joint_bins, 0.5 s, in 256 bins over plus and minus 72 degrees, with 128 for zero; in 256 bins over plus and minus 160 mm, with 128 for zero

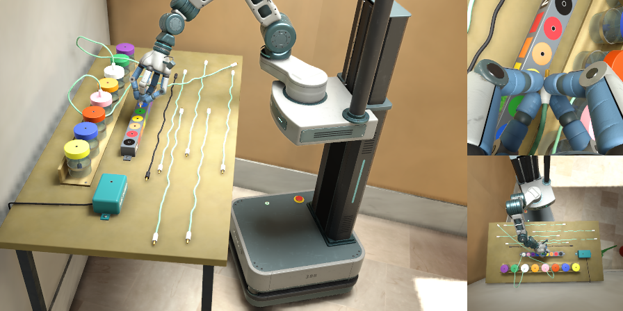R joints 64 -57 27 109 -27 17 37, 615 -55 122, 43 39 -81, 83 -53 18, 16, tips 0 -15 155, 12 0 153, 0 19 157, -18 0 156. Torso joints 581. Base. Camera 729 1456 1049, -22 -76 -61, -97 23 6

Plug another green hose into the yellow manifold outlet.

126 104 114 149 168 108 86 0 128 128 128 128 128 128 128 128 128 128 128 128 128 128 128 128
